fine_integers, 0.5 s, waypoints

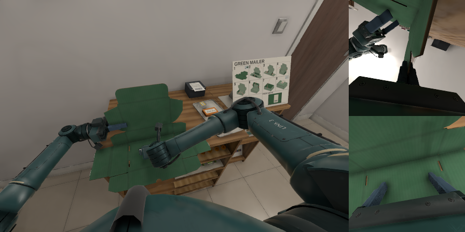R 444 -26 18, 66 1 -75, 2 -100 0, 110. L 528 94 111, 0 -100 1, 100 0 -9, 3. Base. Head -15 42. Camera 108 -22 499, 72 -19 -67, -26 -97 0
44425,-2569,1829,-29304,-294,-11106,11000,52834,9426,11118,11550,12680,-12835,260,0,0,0,-2614,7340

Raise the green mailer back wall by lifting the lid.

45076,-2774,686,-31045,-128,-4357,11000,56115,9424,10038,9558,15222,-15222,3022,-2,6,1,-2611,7339
